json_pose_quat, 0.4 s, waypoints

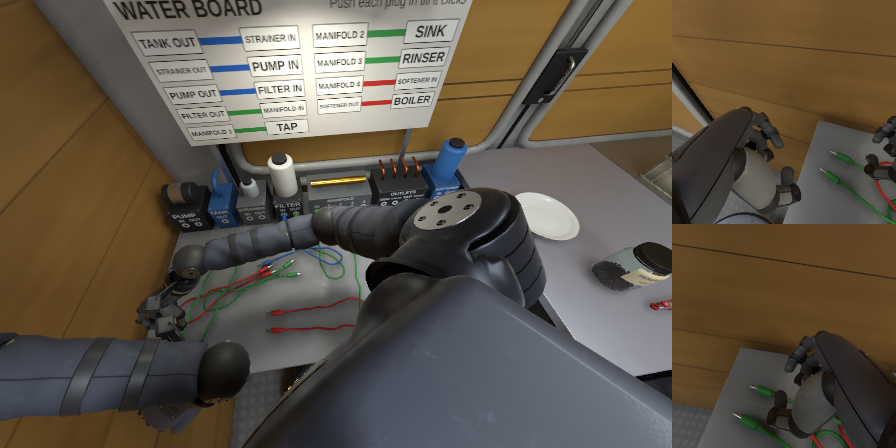R 483 133 103, -31 39 -87, 77 63 0, 14, tips 18 27 107, 17 67 108, 6 43 74, -10 40 66, -21 39 60. L 340 141 161, 50 0 -87, 0 -100 0, 14, tips 18 -26 106, 17 -67 107, 6 -44 75, -10 -40 66, -21 -39 60. Base. Head -49 54. Camera 98 -55 702, 38 -44 -81, -76 -65 0
{"right": {"position": [0.483, 0.133, 0.103], "rotation": [0.233, -0.414, -0.873, -0.112], "gripper": 0.014, "thumb": [0.018, 0.027, 0.107], "index": [0.017, 0.067, 0.108], "middle": [0.006, 0.043, 0.074], "ring": [-0.010, 0.040, 0.066], "little": [-0.021, 0.039, 0.060]}, "left": {"position": [0.340, 0.141, 0.161], "rotation": [0.002, 0.966, 0.001, 0.258], "gripper": 0.014, "thumb": [0.018, -0.026, 0.106], "index": [0.017, -0.067, 0.107], "middle": [0.006, -0.044, 0.075], "ring": [-0.010, -0.040, 0.066], "little": [-0.021, -0.039, 0.060]}, "base": [0.000, 0.000, 0.000], "head": [-0.860, 0.948]}

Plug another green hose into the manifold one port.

{"right": {"position": [0.502, 0.140, 0.068], "thumb": [0.018, 0.026, 0.107], "middle": [0.006, 0.044, 0.074], "little": [-0.021, 0.039, 0.059]}, "left": {"position": [0.340, 0.140, 0.162], "index": [0.017, -0.067, 0.108]}}
